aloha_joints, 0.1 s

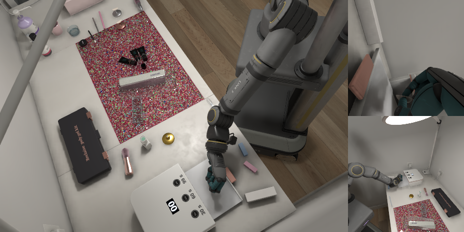R joints -96 58 -28 90 -28 -47 6, 163 624 795, 27 64 -72, -51 73 46, 0, tips 15 30 90, 16 43 92, 5 37 57. Torso joints 464. Camera 114 765 1602, 25 -38 -89, -94 -30 -14
[-1.682, 1.007, -0.495, 1.564, -0.493, -0.823, 0.109, 0.00, 0.015, 0.030, 0.090, 0.016, 0.043, 0.092, 0.005, 0.037, 0.057, 0.464]

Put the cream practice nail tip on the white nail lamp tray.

[-1.636, 1.055, -0.475, 1.525, -0.543, -0.875, 0.139, 0.00, 0.016, 0.033, 0.089, 0.016, 0.041, 0.091, 0.005, 0.037, 0.057, 0.464]
